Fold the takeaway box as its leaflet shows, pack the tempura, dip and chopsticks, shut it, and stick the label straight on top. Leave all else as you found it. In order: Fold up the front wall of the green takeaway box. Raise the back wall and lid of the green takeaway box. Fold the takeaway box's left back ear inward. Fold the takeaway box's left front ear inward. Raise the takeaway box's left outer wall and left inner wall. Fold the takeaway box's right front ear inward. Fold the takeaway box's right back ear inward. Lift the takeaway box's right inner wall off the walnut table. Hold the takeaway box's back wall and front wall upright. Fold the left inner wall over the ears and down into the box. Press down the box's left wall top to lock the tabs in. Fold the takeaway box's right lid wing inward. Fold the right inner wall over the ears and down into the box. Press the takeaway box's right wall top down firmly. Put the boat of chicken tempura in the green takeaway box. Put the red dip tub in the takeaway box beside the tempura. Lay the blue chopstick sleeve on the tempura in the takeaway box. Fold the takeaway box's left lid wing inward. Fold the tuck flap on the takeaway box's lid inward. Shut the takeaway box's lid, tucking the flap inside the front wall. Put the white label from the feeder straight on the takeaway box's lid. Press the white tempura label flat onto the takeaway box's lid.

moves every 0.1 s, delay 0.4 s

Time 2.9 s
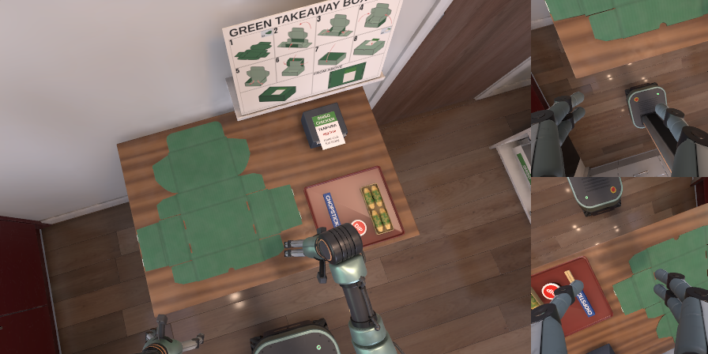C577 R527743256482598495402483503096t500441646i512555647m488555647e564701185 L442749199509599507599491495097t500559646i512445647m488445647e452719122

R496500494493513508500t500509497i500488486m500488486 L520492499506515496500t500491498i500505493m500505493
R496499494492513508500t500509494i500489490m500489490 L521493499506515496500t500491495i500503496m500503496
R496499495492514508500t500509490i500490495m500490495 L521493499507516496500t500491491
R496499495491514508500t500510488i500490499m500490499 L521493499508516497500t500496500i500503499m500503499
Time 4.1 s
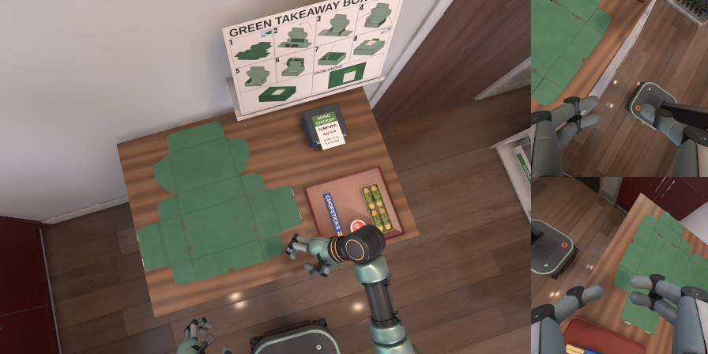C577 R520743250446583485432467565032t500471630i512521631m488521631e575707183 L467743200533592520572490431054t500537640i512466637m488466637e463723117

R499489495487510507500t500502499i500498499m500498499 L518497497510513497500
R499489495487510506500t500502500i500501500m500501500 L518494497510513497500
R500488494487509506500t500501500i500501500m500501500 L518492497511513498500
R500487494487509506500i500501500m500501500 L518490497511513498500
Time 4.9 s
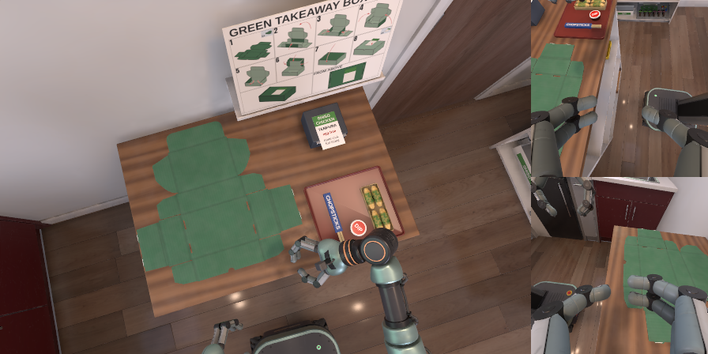C577 R518737246425563480463486592020t500481629i512518630m488518630e583710181 L484740199549582529537510408057t500538636i512464637m488464637e471725111

R500499499 L516488496512512498500
L514488496512510499500
L509493497508506499500
L504497498
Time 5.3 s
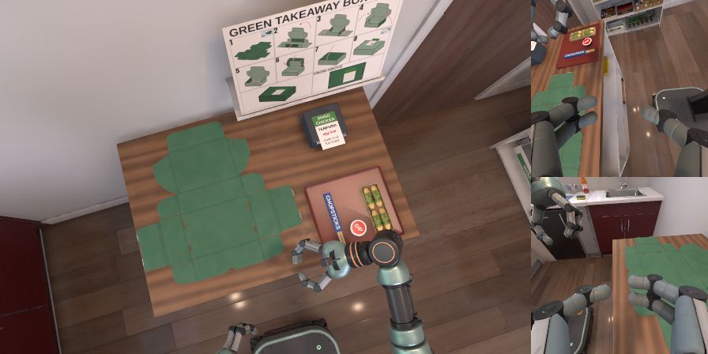C577 R518732244418553478474500596020t500481630i512518630m488518630e585711180 L493735197558575533517528406057t500538636i512464637m488464637e476725109

hold
hold
hold
hold
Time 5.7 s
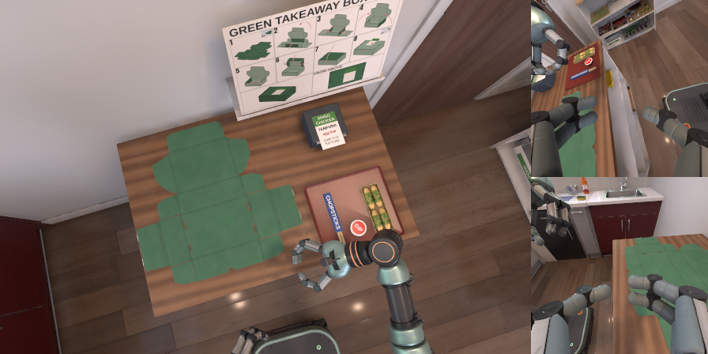C577 R518732244418553477473500596020t500481630i512518630m488518630e586711181 L497732196563569535507541409057t500538636i512464637m488464637e480726106

R500498498
R500498498500501500500 L500499498
hold
R501499498
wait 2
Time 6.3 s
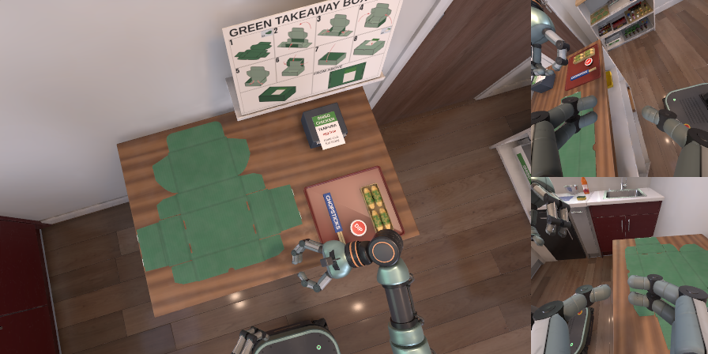C577 R518732244418553478474500596020t500481630i512518630m488518630e585711180 L497732196563569535507540409057t500538636i512464637m488464637e479726106

B503502500
R500499499 B510506501
B521512502
B533519503
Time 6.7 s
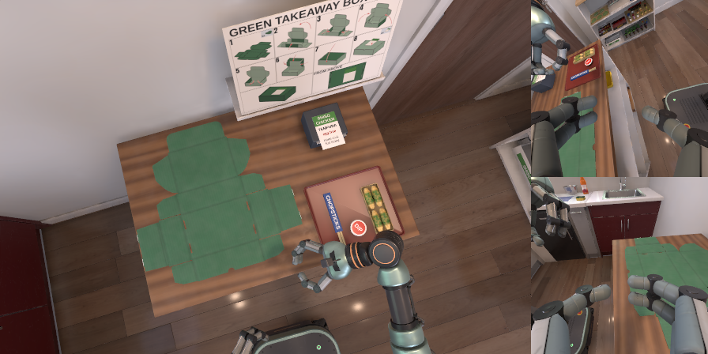C577 R518732244418553478474500597020t500481630i512518630m488518630e586712180 L497732196563569535507540409057t500538636i512464637m488464637e479726106

B543525503
B549529504
B553532505
B554532505
